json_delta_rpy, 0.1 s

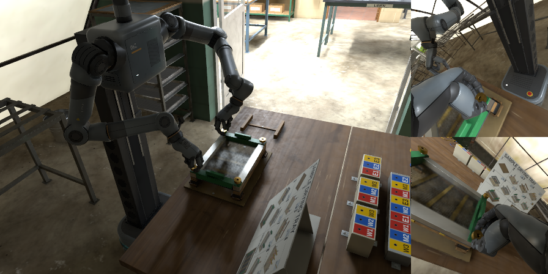R 394 -145 103, 0 1 -100, 99 -13 0, 19, tips 17 28 123, 25 64 125, 6 63 124, -14 43 57. L 395 151 102, 0 0 -100, 49 87 0, 18, tips 17 -30 123, 25 -65 124, 6 -64 123, -14 -42 56. Base. Camera 917 -932 893, -41 71 -57, 88 46 -6

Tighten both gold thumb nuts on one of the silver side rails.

{"right": {"position": {"x": -0.9, "y": 0.3, "z": -0.1}, "rotation": {"roll": -0.2, "pitch": 0.0, "yaw": -7.5}, "grip": 0.06, "thumb": {"thumb_x": -1.2, "thumb_y": -7.7, "thumb_z": 2.1}, "index": {"index_x": 0.5, "index_y": 5.1, "index_z": 1.4}, "middle": {"middle_x": 0.0, "middle_y": 3.9, "middle_z": 1.5}}, "left": {"position": {"x": 0.6, "y": 0.3, "z": 0.2}, "rotation": {"roll": -0.2, "pitch": 0.1, "yaw": -7.7}, "grip": 0.06, "thumb": {"thumb_x": -1.0, "thumb_y": 9.0, "thumb_z": 2.5}, "index": {"index_x": 0.5, "index_y": -5.1, "index_z": 1.1}, "middle": {"middle_x": 0.0, "middle_y": -4.6, "middle_z": 1.1}}}
